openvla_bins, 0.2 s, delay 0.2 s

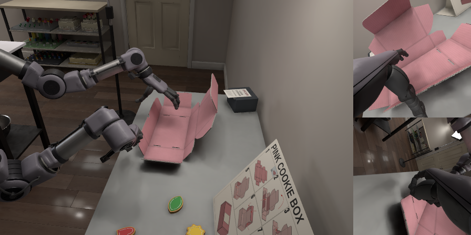R -143 117 979, 38 59 71, -43 -57 70, 0, tips 32 78 95, 26 110 121, 5 40 64, -11 38 59, -27 36 54. L -85 -46 1156, -10 87 48, -99 -15 7, 96, tips 15 38 107, 29 -132 105, 5 -134 106, -19 -133 101, -45 -125 81. Base. Camera 1506, 2 -83 -56

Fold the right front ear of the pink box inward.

127 130 128 126 128 126 0 128 128 128 128 128 128 128 128 128 128 128 128 128 128 128 128 128 128 128 128 128 255 128 128 128 128 128 128 128 128 128 128 128 128 128 128 128 128 128 128
